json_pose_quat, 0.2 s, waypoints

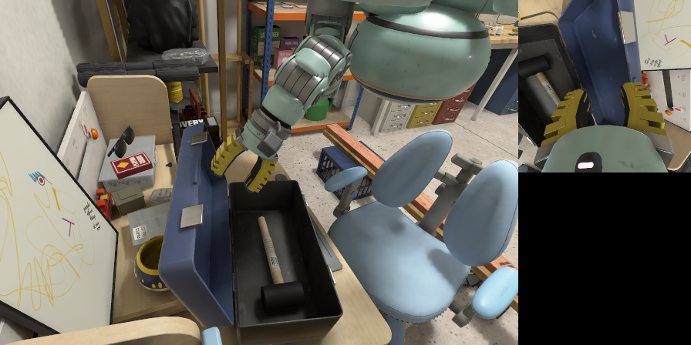R 225 559 342, 36 40 -84, 77 38 51, 45. Camera 41 879 649, 31 -71 -63, -90 -44 6
{"arm": {"position": [0.225, 0.559, 0.342], "rotation": [0.059, 0.482, 0.829, 0.276], "gripper": 0.045}}

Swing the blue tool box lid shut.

{"arm": {"position": [0.271, 0.542, 0.353], "rotation": [0.108, 0.458, 0.833, 0.289], "gripper": 0.044}}
